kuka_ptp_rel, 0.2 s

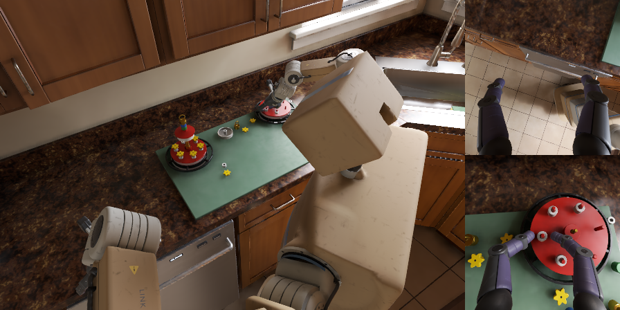R joints 106 73 -122 92 -51 -26 -129, 461 -601 67, 47 -36 -80, -60 -80 0, 27, tips 0 -22 146, 0 22 147. L joints 156 56 -126 120 -73 18 -128, 407 349 295, 46 -8 -88, -17 -98 0, 126, tips 0 75 146, 0 -74 147. Torso joints 567. Base. Camera 4 473 917, 37 -61 -70, -87 -49 -4

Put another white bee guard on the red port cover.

R: PTP_REL {A1 2.61, A2 -1.30, A3 0.70, A4 3.46, A5 -4.98, A6 0.09, A7 3.47}
R: GRIP(26.5)
